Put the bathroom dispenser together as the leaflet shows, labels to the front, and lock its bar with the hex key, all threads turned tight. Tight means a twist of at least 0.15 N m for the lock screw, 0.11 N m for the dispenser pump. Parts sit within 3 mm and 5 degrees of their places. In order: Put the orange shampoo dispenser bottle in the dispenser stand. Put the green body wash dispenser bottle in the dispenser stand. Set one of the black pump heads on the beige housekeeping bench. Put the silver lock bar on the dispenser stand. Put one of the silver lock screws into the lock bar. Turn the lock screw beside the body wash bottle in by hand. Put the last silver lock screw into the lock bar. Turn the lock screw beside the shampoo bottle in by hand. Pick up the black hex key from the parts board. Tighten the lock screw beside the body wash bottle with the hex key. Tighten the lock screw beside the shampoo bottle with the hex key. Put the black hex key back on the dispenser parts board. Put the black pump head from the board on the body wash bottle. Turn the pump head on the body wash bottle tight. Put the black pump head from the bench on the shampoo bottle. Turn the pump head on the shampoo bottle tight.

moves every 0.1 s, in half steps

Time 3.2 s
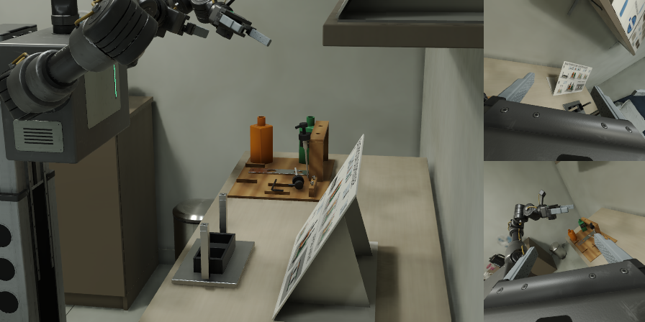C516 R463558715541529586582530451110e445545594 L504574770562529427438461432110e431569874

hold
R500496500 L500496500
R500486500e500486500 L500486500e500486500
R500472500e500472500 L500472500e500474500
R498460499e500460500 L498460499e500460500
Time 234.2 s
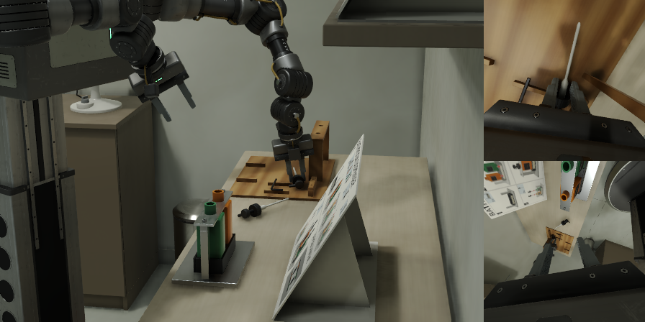C516 R463598663536580547412547488048e405538579 L533680791515597517599484504023e510564816

L500500500
hold
hold
L500500500500500500476
hold
hold
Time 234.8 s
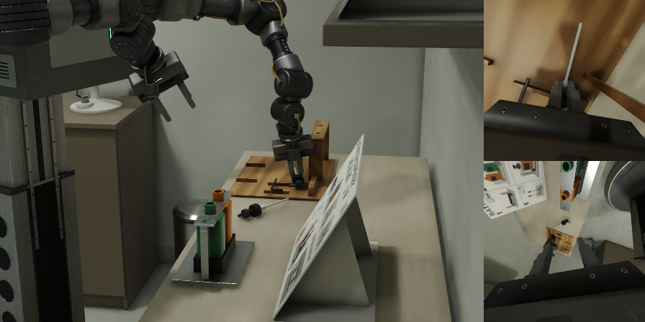C516 R463598663536580547412547488048e405538579 L533680791515597517599484504011e510564816

hold
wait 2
R501502503498492495500 L499490497
R503504503493482489500 L498482495498500499500
R504508506489472483500 L496466482496504501500
R506510508486466480500 L494456464491508501500
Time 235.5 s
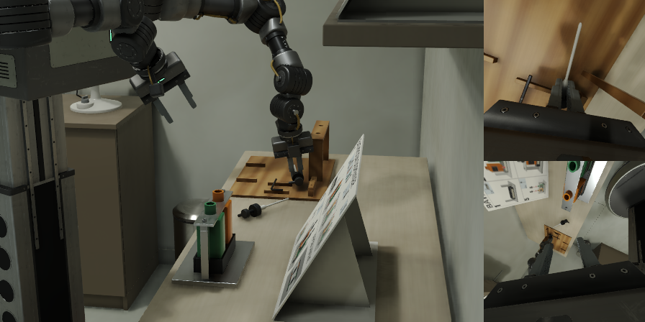C516 R464599664536580548417551476048e405538579 L533677790515598516599484504010e509562817

R506510508488468481500 L489446435486514504500
R505508504490476486500 L482444407482520504500
R502504501494488492500 L476446386477524507500
L470450373474526508500
L466450367473528512500e521488469
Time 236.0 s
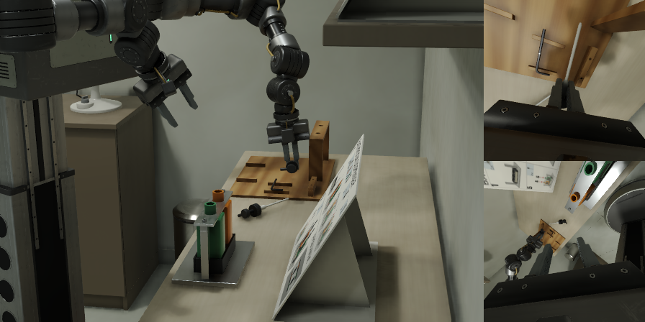C516 R465601665536580548429557458048e407540580 L528663766512599497599488489010e510558817

L462450366474528514500e527490461
L457450368476528515500e528492455
L451452373475528517500e528494450
L447448373476528519500
L442448376478528520500
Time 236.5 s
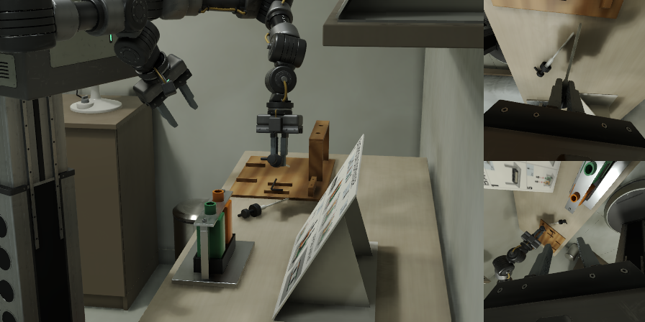C516 R465601665536580548429557459048e407540580 L516651733495597475594496467010e517556806

L437448378479528522500
L435448382481528523500
L430444385484530526500e530488413
L426444390486530527500
L422444395488530530500
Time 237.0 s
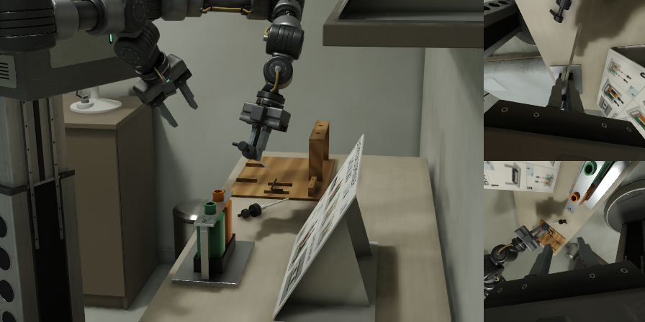C516 R465601665536580548429557459048e407540580 L499637704468588466582508444010e524554785

L416442394489530532500
L413442404493532532500
L412438408495534532500e506494386
L418440420498532531500e500492392
L426448432498528529500e493492404
